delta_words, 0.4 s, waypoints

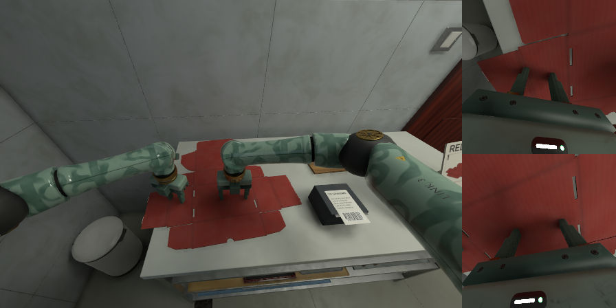R 10 500 333, 0 100 1, 100 0 5, 79. L -202 500 325, 0 100 0, 96 0 -29, 40. Base. Head -4 41. Camera 1315, 0 66 75, 100 0 0

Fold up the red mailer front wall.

R up 10 away 4 tipnear 1 open 1 L left 1 down 4 near 2 tipaway 0 close 1 B500500500 E499500
